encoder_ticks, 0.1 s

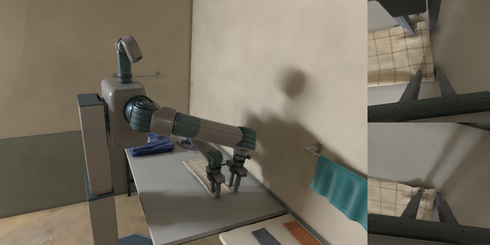R joints 78 25 -118 78 -90 54 -126, 625 -166 16, -5 7 -100, 1 -100 -7, 41. L joints 56 -8 -94 75 48 -87 88, 500 -169 16, 14 7 -99, 2 -100 -7, 41. Torso joints 835. Base. Camera -177 -1134 900, 40 84 -36, 91 -42 2
2933,2335,705,2936,1024,2661,611,41,2680,1951,978,2903,2595,1060,3053,41,835,0,0,2048

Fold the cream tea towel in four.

2927,2333,705,2930,1023,2659,609,41,2678,1950,977,2897,2593,1064,3050,41,835,0,0,2048
